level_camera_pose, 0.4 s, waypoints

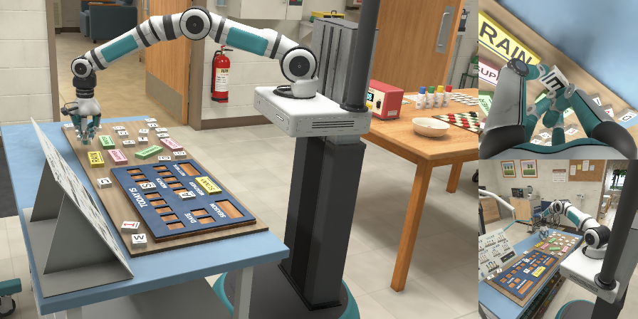R -495 619 1665, -1 100 0, -17 0 98, 35, tips 0 -37 146, -20 7 93, 12 16 148, -11 17 148, 13 4 122. Base. Camera 684, 3 37 93, 100 -7 0
R376655666499600500483500598035t500500500i500500500m500500500r500500500l500500500 B500500500

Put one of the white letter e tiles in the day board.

R398651636497600501440497580021t500509497m497492496r502493497l501501498
